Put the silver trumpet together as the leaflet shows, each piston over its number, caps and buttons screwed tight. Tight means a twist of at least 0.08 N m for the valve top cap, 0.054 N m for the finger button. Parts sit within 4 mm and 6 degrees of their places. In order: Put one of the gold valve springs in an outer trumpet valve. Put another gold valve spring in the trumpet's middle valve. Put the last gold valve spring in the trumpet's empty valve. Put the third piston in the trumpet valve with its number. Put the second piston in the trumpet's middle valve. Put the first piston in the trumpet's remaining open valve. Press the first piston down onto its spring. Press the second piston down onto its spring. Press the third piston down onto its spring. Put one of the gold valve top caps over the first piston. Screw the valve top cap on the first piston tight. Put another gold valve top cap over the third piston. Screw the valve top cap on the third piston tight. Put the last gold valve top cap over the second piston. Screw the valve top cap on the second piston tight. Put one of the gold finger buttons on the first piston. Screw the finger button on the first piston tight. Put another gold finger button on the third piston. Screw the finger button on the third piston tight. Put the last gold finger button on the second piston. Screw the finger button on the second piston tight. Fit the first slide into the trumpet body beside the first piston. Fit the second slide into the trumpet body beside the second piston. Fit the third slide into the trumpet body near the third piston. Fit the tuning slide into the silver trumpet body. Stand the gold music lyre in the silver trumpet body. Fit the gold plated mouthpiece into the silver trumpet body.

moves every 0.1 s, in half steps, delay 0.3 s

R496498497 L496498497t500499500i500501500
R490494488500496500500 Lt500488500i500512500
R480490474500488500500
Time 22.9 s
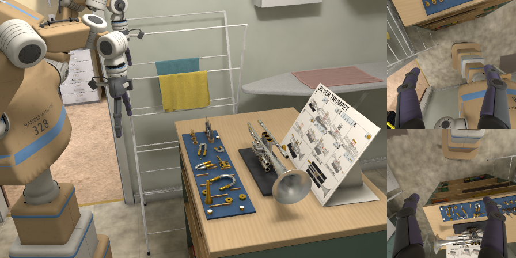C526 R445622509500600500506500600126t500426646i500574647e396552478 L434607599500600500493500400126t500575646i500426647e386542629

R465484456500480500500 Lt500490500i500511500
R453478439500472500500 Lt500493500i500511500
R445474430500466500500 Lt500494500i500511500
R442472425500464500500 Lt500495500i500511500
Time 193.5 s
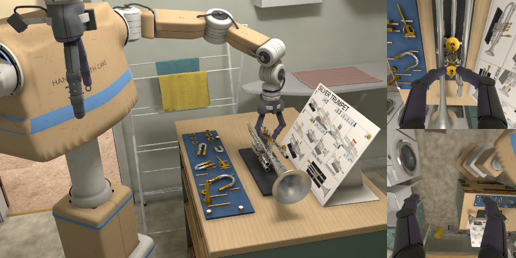C526 R455557400500600500484500599126t500426646i500574647e400493389 L563660545500600500600500503017t500517645i500483646e520565566

L494496492498564500500t500487495i500518492
L494496496500524498500t500490496i500514494
Li500515494
L496496498500500500500t500488496i500517493
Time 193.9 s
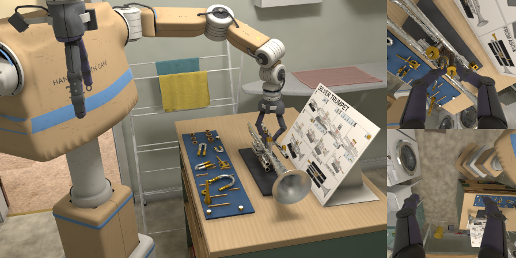C526 R455557400500600500484500599126t500426646i500574647e400493389 L564660545499600500581500441017t500517645i500484646e521562565

Li500518493
Lt500488495
Lt500491497i500514495
Lt500497499i500505499
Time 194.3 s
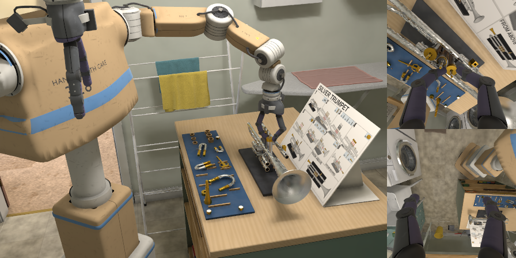C526 R455557400500600500484500599126t500426646i500574647e400493389 L564660545500600500580500439017t500517645i500483646e521562565

Lt500501500i500499500
Lt500503500i500497500
Lt500504500i500497500
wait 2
Lt500501500i500498500
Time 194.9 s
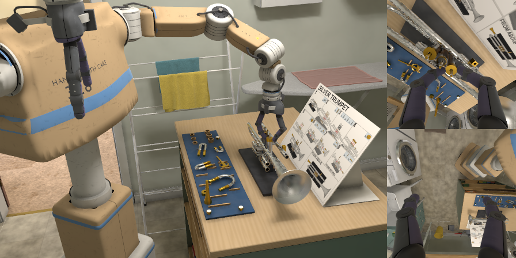C526 R455557400500600500484500599126t500426646i500574647e400493389 L564660544500600500580500439025t500521646i500480646e521562565

L496494502t500501500
L496478500t500501500
L494460498t500503500i500498500
L484450492500492500500i500498500
L468452487500482500500
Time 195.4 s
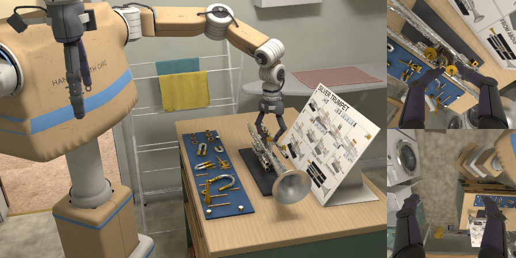C526 R455557400500600500484500599126t500426646i500574647e400493389 L564659545500600500580500440028t500522646i500478646e521561565

L438476473500472500500
L413506459500468502500e494502522
L403526454500468502500e496514510
L401534450500468500500e500526500
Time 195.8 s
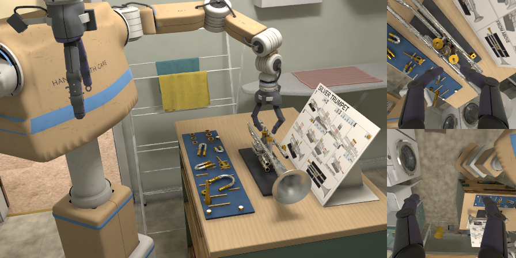C526 R454557400500600500484500599126t500426646i500574647e400493389 L554652540501600500588500452033t500525646i500476646e519556572

L399540450500470500500e502532490
L401544452500472502500e504534480
L401548454498470502500e505538468
L405550454498470500500e503546464
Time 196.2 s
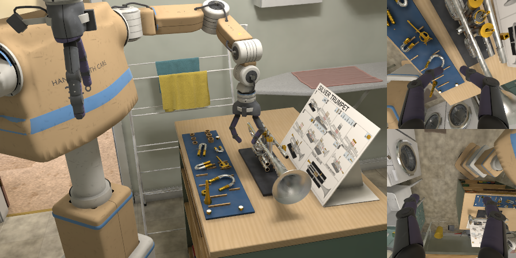C526 R455557400500600500484500599126t500426646i500574647e400493389 L534660530501600501596500473033t500525646i500476646e519561573

L409552456500472500500e501554458
L413554459500472500500e499554450
L431550467498474500500
L448546475498476500500
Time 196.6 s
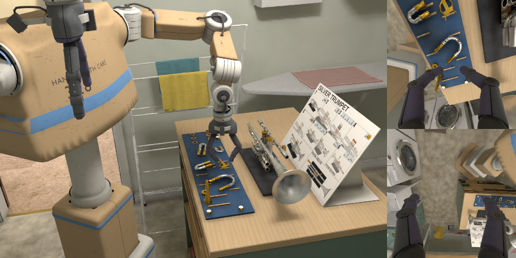C526 R454557400500600500484500599126t500426646i500574647e400493389 L516670521500600500600500492033t500525646i500476646e519571565

L468534487500482502500
L484522496500490500500
L494510498
L496504500500498500500
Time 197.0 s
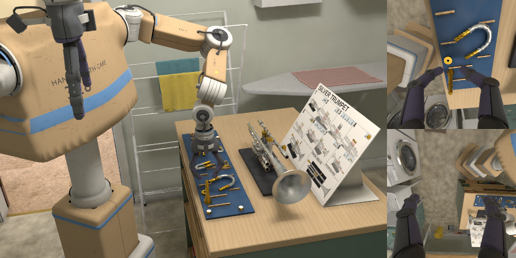C526 R454557399500600500484500599126t500426646i500574647e400493389 L505680515500600500600500509033t500525646i500476646e518580558

hold
hold
hold
hold
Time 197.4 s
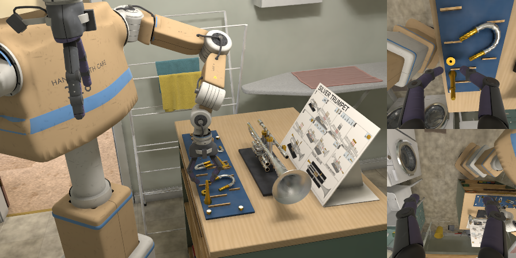C526 R454557399500600500484500599126t500426646i500574647e400493389 L504682515500600500599500511033t500525646i500476646e517582557

hold
hold
hold
L500500502
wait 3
L498514502
L496532504
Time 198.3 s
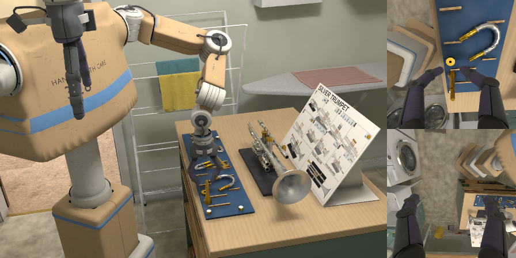C526 R454557399500600500484500599126t500426646i500574647e400493389 L504682515500600500599500511033t500525646i500476646e517582557

L496540502
L496538500
L496532502
L498522502t500496500i500505500
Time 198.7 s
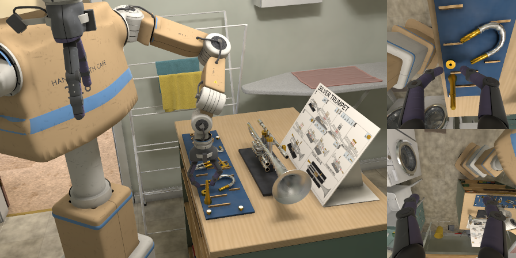C526 R454557399500600500484500599126t500426646i500574647e400493389 L504688515500600500599500511033t500525646i500476646e516585557

L498512500
L498504500t500496500
Lt500496500i500504500
L498502502500498500500t500495499i500508498
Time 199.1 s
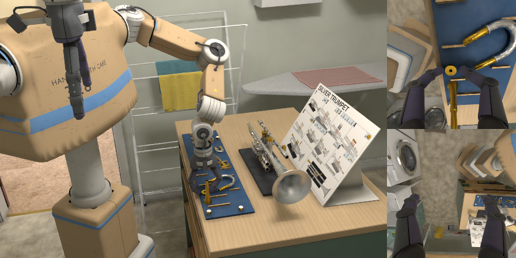C526 R454557399500600500484500599126t500426646i500574647e400493389 L504694515500600500599500511028t500522646i500478646e515588556

Lt500483494i500525490
Lt500480491i500529486
L496498502t500483493i500523490
L494484502t500484494i500520491
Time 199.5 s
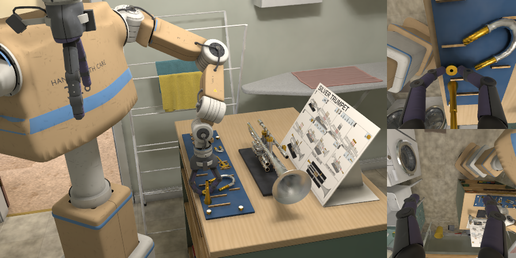C526 R455557399500600500484500599126t500426646i500574647e400493389 L504694515500600500599500512018t500519645i500484645e515589556

L498466502t500485495i500519492
L512450508500492500500t500486495i500518493
L528438518500482500500t500487495i500517493
L551428531500476500500
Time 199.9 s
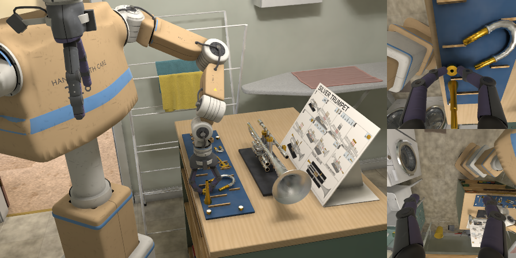C526 R454557399500600500484500599126t500426646i500574647e400493389 L504691516500600500599500512017t500518645i500485645e515587557

L567422543500476500500t500488495i500517493e511436552
L577422551500476500500e507432552
L581424551500476500500e501440548
L585426553502474500500e497450542
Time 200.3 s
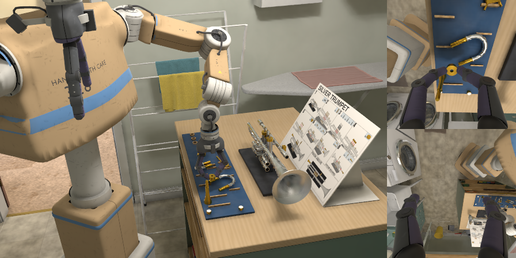C526 R455557400500600500484500599126t500426646i500574647e400493389 L516674523500600500596500529017t500518645i500484645e518576566

L583430553502476500500
L587430555500476500500
L585434555500476500500
L587436555502474500500
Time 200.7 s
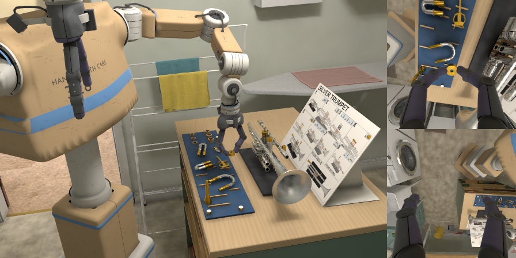C526 R455557400500600500484500599126t500426646i500574647e400493389 L533661533500600500590500545017t500518645i500484645e517564577

L583444551502474500500e508460484
L575456547502474500500
L565468539502476498500t500488496i500516494
L540488525502482498500
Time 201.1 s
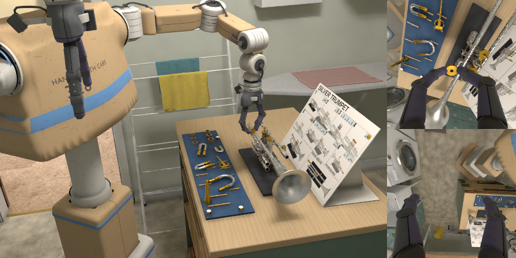C526 R455557400500600500484500599126t500426646i500574647e400493389 L554646546499600499578501563017t500518645i500484645e517556579

L520502512502486498500
L506506506
L500502502500496498500
hold
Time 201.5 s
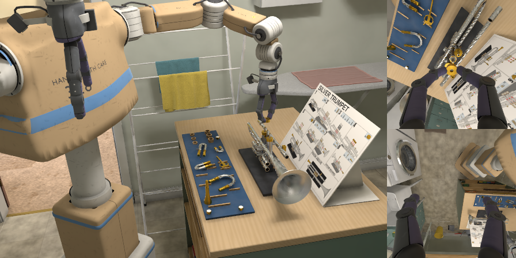C526 R455557400500600500484500599126t500426646i500574647e400493389 L563645551500600500569500572017t500518645i500484646e518555574

hold
hold
hold
hold
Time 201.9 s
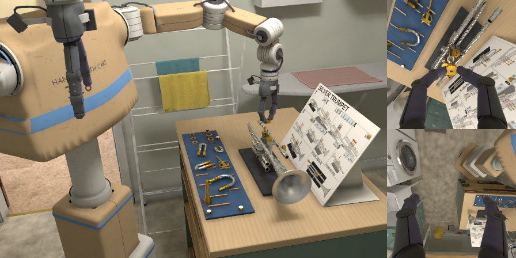C526 R455557400500600500484500599126t500426646i500574647e400493389 L563646551500600500568500573017t500518645i500484646e518556574

hold
L496496498
L494496498
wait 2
L496496498
hold
L496498498
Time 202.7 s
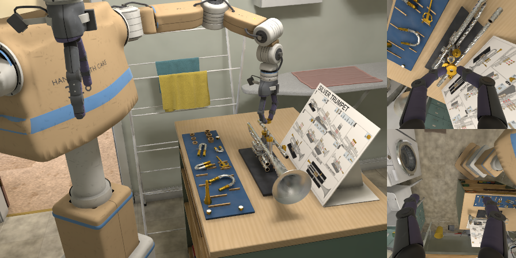C526 R455557400500600500484500599126t500426646i500574647e400493389 L563646551500600500568500573017t500518645i500484646e518556575

L494510498
L494524498
L496528498
L496526498
L496520498
L496516500
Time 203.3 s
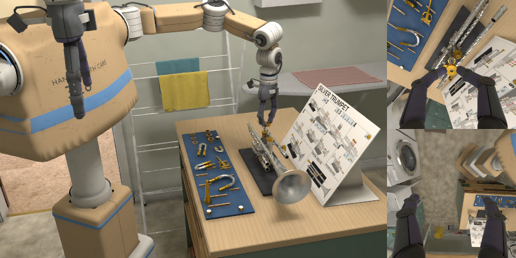C526 R455557400500600500484500599126t500426646i500574647e400493389 L562650551500600500568500573017t500518645i500484646e518558574

L496510500498500498500
L496506498
L496502500
L496500500
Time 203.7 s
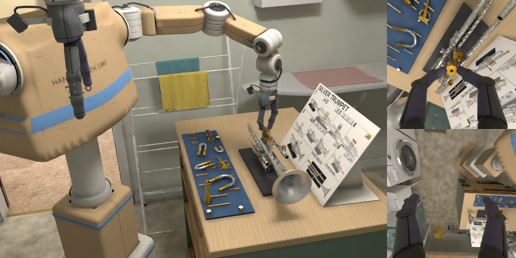C526 R455557400500600500484500599126t500426646i500574647e400493389 L562655551500600500568500573017t500518645i500484646e518561573

hold
L496496498
hold
hold
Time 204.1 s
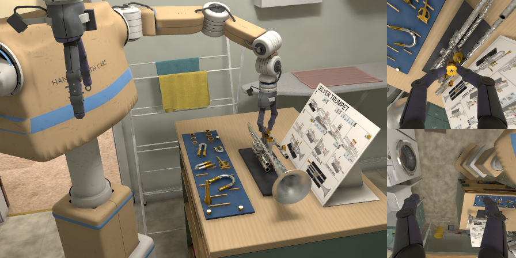C526 R455557400500600500484500599126t500426646i500574647e400493389 L562656551501600499568500573017t500518645i500484646e518561574

L496504500t500490496i500515494
L496512500
L498512500t500491496i500514494
L496510500i500514495
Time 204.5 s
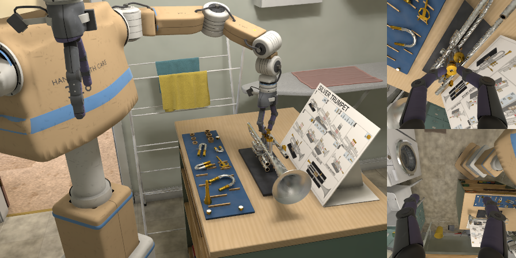C526 R455557400500600500484500599126t500426646i500574647e400493389 L562656551501600499568500573017t500518645i500484646e518562573

L496506500
L496504498t500489496i500515494
L498502498502504502500t500488496i500517493
L498500498502516502500i500518493
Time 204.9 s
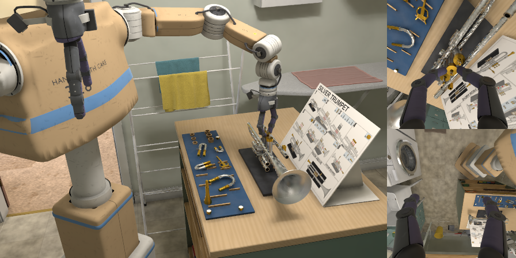C526 R455557400500600500484500599126t500426646i500574647e400493389 L562659551501600499568500573017t500518645i500484646e519563573

L498498498502554500500
L498498498502590500500
L496498498500608500500t500489496i500516494
L496498498500610500500
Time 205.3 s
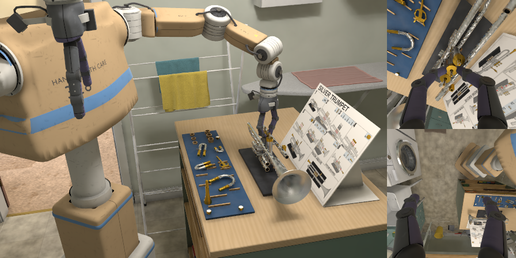C526 R454557400500600500484500599126t500426646i500574647e400493389 L562660551500600500581500559017t500517645i500484646e519563570

L496496500500612500500
L496496500500604500500t500492497i500511496e500498496
L496498498500570500500t500497499i500504499
L496498498500522500500t500501500i500499500
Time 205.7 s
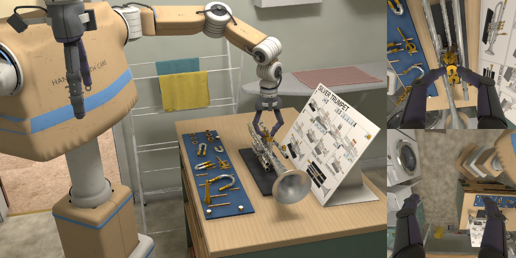C526 R455557400500600500484500599126t500426646i500574647e400493389 L562660551500600501596500472017t500517645i500484646e520560569

L496496498500462498500t500503500i500497500
L496498500500414498500t500503500
L498498500500392500500
L496496500500388500500
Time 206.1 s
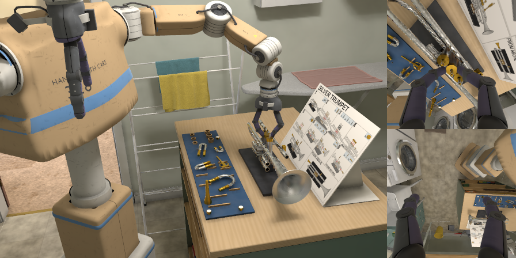C526 R455557400500600500484500599126t500426646i500574647e400493389 L562660551500600501593500463021t500519646i500481646e520561570

L496496498500390500500i500499500
L496496500500394500500
L496496500500428500500t500501500i500498500
L496496500500462500500t500496501i500503501
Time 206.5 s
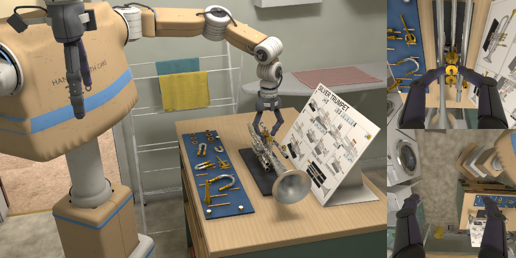C526 R455557400500600500484500599126t500426646i500574647e400493389 L563660551500600501590500544024t500521646i500480646e519565571

L496496500500488500500t500494498i500510497
L496496498500510500500t500497500i500503500
L496496498500552500500t500494498i500509497
L496496498500592500500t500488496i500517494
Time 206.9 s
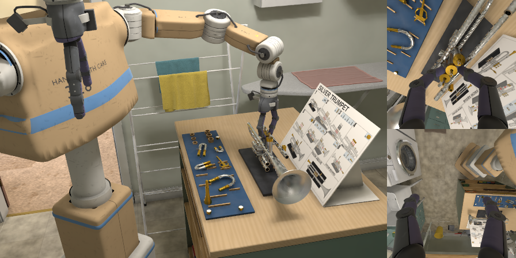C526 R455557400500600500484500599126t500426646i500574647e400493389 L563660551499600500570500572020t500519646i500482646e519566571

L496496498500608498500t500483493i500524489
L496496498500612498500t500485494i500521491
L496496500500614500500t500486495i500520492e506478488
L496496498500606500500t500490497i500514495
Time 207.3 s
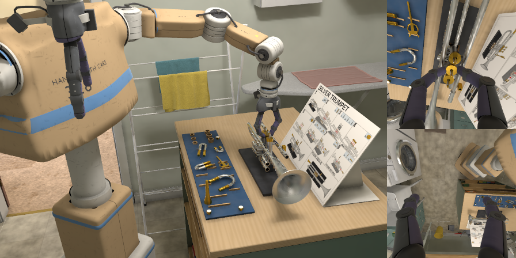C526 R455557400500600500484500599126t500426646i500574647e400493389 L562660551500600501597500524017t500517645i500484646e519564571

L496496498500570500500t500497499i500505499
L496496500500524500500t500501500i500499500
L496496500500464500500t500503500i500497500
L496496500500414500500
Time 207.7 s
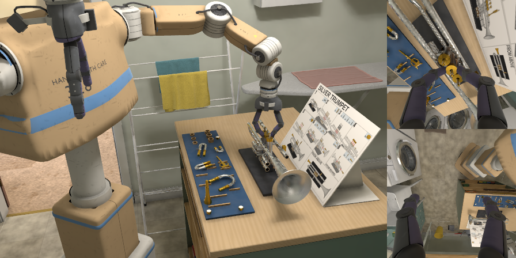C526 R455557400500600500484500599126t500426646i500574647e400493389 L562660551500600501589500455018t500518646i500483646e520560570

L496496500500390500500
L496498500502390500500t500501500i500499500
L496498498502390500500t500501500i500499500
L496496498500396498500t500501500i500499500
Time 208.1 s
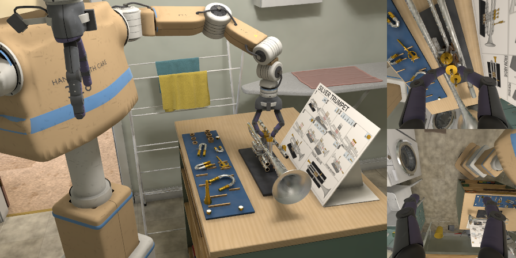C526 R455557400500600500484500599126t500426646i500574647e400493389 L563660551499600500599500514024t500521646i500480646e519563570

L496496500500426498500t500501500i500499500
L496496500500462500500t500496500i500504500
L496496498500488500500t500493498i500510497
L496496498500512500500t500496500i500503500
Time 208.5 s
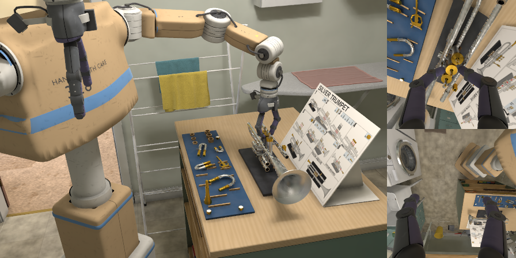C526 R455557400500600500484500599126t500426646i500574647e400493389 L562660551500600501571500570026t500522646i500479646e519566571

L496496500500554500500t500493498i500510497
L496496500500592500500t500485494i500521491
L496496498500608500500t500482492i500526488
L496496498500610500500t500486494i500521491
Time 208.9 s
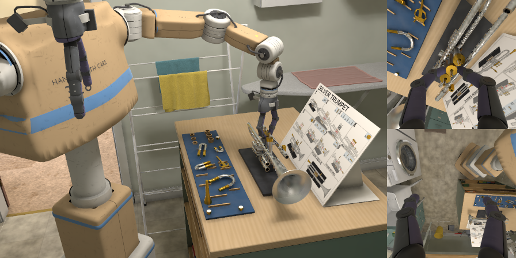C526 R455557400500600500484500599126t500426646i500574647e400493389 L562660551499600501581500559019t500518646i500482646e519566571

L496496498500610500500i500520492e502480490
L496496498500604500500t500488495i500518493
L496496498500566500500t500488496i500517494
Lt500489496i500516494
